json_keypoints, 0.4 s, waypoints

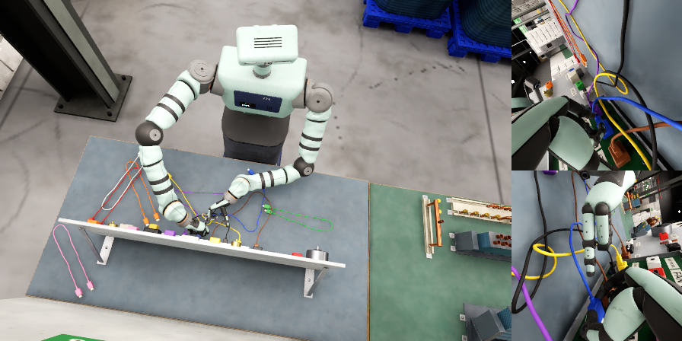R 625 -156 59, 42 0 -91, -1 100 0, 6, tips 14 26 90, 15 53 91, 6 38 52. L 570 -93 70, 93 9 -34, -9 100 0, 61, tips 13 11 103, 13 -89 104, 6 -36 62. Base. Camera 763 35 1290, -36 0 -93, -15 99 6
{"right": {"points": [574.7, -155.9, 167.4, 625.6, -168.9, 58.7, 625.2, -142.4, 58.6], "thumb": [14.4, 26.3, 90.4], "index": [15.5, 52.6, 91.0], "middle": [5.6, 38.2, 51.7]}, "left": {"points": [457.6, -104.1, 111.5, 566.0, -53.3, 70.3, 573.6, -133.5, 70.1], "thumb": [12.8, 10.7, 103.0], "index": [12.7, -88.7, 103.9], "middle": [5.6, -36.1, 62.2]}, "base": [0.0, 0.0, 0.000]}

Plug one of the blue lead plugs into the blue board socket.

{"right": {"points": [579.4, -155.7, 167.2, 630.3, -165.6, 58.5, 630.1, -145.6, 58.4], "thumb": [16.2, 38.3, 85.3], "index": [17.5, 41.6, 84.9], "middle": [5.6, 38.2, 52.7]}, "left": {"points": [457.6, -104.3, 111.5, 566.0, -53.5, 70.3, 573.6, -133.5, 70.1], "thumb": [13.1, 10.3, 102.8], "index": [12.0, -88.4, 103.9], "middle": [5.6, -36.2, 61.8]}, "base": [0.0, -0.1, 0.000]}
